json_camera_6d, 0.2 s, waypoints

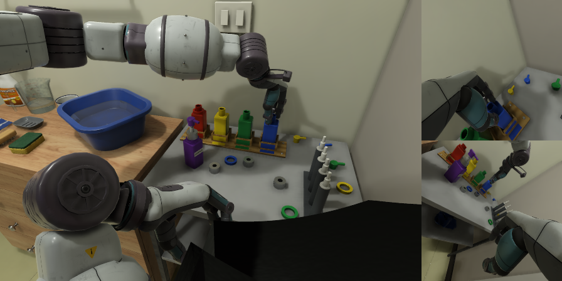R -12 186 428, 37 85 38, 68 -52 52, 50, tips 22 23 154, 30 93 155, 6 93 154. L 203 -81 782, 7 82 57, -60 49 -63, 26, tips 21 -34 153, 30 -83 155, 6 -79 154. Base. Camera 1306, -2 -82 -57
{"right": {"position": [-0.012, 0.186, 0.428], "rotation": [-0.638, -0.067, 0.767, 0.678, -0.521, 0.518], "gripper": 0.050, "thumb": [0.022, 0.023, 0.154], "index": [0.030, 0.093, 0.155], "middle": [0.006, 0.093, 0.154]}, "left": {"position": [0.203, -0.081, 0.782], "rotation": [0.797, 0.297, -0.525, -0.599, 0.489, -0.634], "gripper": 0.026, "thumb": [0.021, -0.034, 0.153], "index": [0.030, -0.083, 0.155], "middle": [0.006, -0.079, 0.154]}, "base": [0.000, 0.000, 0.000]}

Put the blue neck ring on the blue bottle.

{"right": {"position": [-0.012, 0.185, 0.428], "rotation": [-0.638, -0.067, 0.767, 0.678, -0.521, 0.518], "gripper": 0.050, "thumb": [0.022, 0.023, 0.154], "index": [0.030, 0.092, 0.155], "middle": [0.006, 0.094, 0.154]}, "left": {"position": [0.203, -0.082, 0.782], "rotation": [0.793, 0.308, -0.526, -0.607, 0.485, -0.630], "gripper": 0.036, "thumb": [0.022, -0.030, 0.153], "index": [0.030, -0.088, 0.155], "middle": [0.006, -0.086, 0.155]}, "base": [0.000, 0.000, 0.000]}
